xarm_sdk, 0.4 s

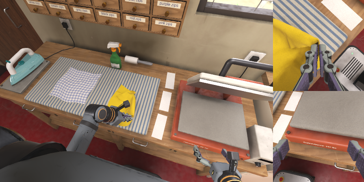R 324 -239 969, 77 17 -61, 19 -98 -4, 106. L 382 139 916, 39 -41 -82, -72 -70 1, 2. Camera 120 18 1589, 54 16 -83, 28 -96 0
right.set_servo_cartesian([324.5, -239.1, 968.9, -176.0, -52.1, 7.6])
right.set_gripper_position(850)
left.set_servo_cartesian([381.9, 138.8, 916.4, 179.5, -34.8, -45.4])
left.set_gripper_position(15)

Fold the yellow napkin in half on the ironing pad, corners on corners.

right.set_servo_cartesian([324.0, -238.1, 969.4, -176.1, -52.1, 7.7])
left.set_servo_cartesian([370.3, 203.4, 915.1, 179.9, -35.0, -32.6])
left.set_gripper_position(3)
